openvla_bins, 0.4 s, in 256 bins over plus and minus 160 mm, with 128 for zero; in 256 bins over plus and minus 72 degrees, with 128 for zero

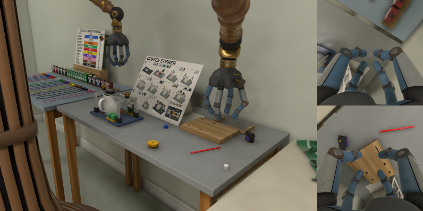R 254 27 1017, -2 95 31, -84 -18 51, 68, tips 0 -44 179, 44 0 179, 0 44 179, -44 0 179. L -246 -261 1579, -2 95 31, -46 -29 84, 32, tips 0 26 179, 25 0 179, 0 -26 179, -25 0 178. Base. Camera 452, 1 -95 -31

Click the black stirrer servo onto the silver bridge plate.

197 147 118 128 137 131 88 128 128 128 128 128 128 128 128 128 128 128 128 128 128 128 128 128 128 42 128 128 128 128 128 128 128 128 128 128 128 128 128 128 128
